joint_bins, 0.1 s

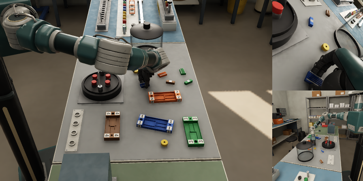R joints 91 49 -122 88 -45 42 100, 515 -155 15, 1 0 -100, 1 100 0, 21, tips 15 28 125, 24 64 126, 6 64 126, -10 40 66, -21 39 60. Torso joints 741. Base. Camera 106 -1089 832, 28 71 -65, 93 -37 0

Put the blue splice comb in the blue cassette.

128 128 128 128 128 128 128 13 128 133 126 127 125 127 128 125 127 128 128 126 128 128 126 128 128 128 128
